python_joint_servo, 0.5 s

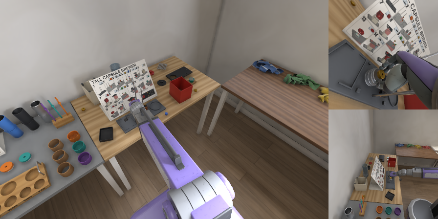R joints 6 73 71 -18 -27 2, 713 -100 75, 14 -27 -95, 99 -1 15, 29, tips 15 26 122, 24 69 123, 6 69 123, -9 31 77, -18 32 68. Torso joints 717. Base. Camera 22 128 894, 55 -36 -75, -55 -84 0
arm.servo_j([0.113, 1.272, 0.071, -0.315, -0.467, 0.040])
arm.gripper.move(0.029)
arm.move_thumb(0.015, 0.026, 0.122)
arm.move_index(0.024, 0.069, 0.123)
arm.move_middle(0.006, 0.069, 0.123)
arm.move_ring(-0.009, 0.031, 0.077)
arm.move_little(-0.018, 0.032, 0.068)
torso.move(0.717)
base.move(0.000, 0.000, 0.000)

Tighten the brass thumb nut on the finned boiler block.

arm.servo_j([0.107, 1.272, 0.072, -0.356, -0.476, 0.102])
arm.gripper.move(0.009)
arm.move_thumb(0.015, 0.030, 0.122)
arm.move_index(0.023, 0.064, 0.123)
arm.move_middle(0.006, 0.066, 0.123)
arm.move_little(-0.018, 0.033, 0.070)
